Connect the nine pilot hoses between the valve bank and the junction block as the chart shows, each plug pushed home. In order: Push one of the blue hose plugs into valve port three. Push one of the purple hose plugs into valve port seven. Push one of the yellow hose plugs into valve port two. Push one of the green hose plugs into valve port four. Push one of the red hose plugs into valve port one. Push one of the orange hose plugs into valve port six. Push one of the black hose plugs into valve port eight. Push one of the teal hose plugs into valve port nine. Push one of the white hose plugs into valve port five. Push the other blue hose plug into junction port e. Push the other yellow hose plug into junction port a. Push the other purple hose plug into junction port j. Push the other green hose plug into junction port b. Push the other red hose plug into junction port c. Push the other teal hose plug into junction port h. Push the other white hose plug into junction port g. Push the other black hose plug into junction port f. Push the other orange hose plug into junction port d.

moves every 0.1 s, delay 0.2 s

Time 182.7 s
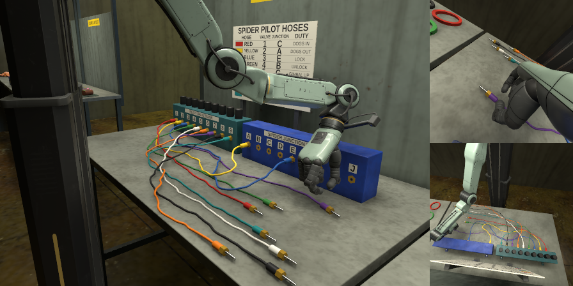C517 R570592443512599491417506445011t523535629i523578631m508552589r486548580e504512458

R501507496
R501514491
R501518490
R501520492
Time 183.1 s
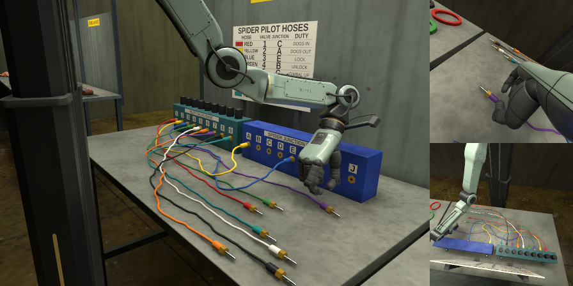C517 R570595441512599491417505445011t523535629i523578631m508552589r486548580e505511457

R500518496
R499513499t499501500i500498500
R500507501t500504500i501495500
hold
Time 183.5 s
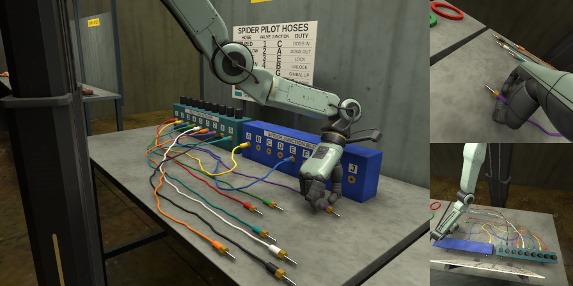C517 R570602439512599491417505445011t523535629i523578631m508552589r486548580e509509457

Rt500503500i501495500
Rt500498500i500499500
Rt500501498i500497498m500500499r500500499
Rt501505496i501494496m500500496r500500496
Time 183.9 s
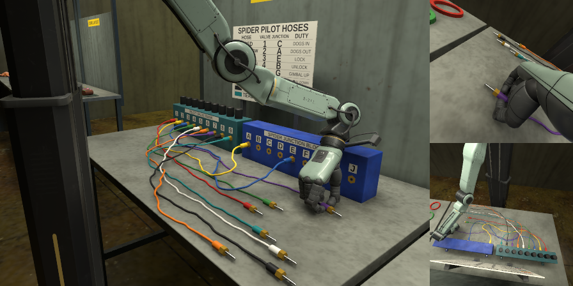C517 R570603439512599491417505445006t522538629i524573631m508552589r486548580e510508457

Rt501508496i501492496
Rm500500496r500500496
Ri501495499m500500496r500500497
Rt500507498i501494499m500500496r500500497
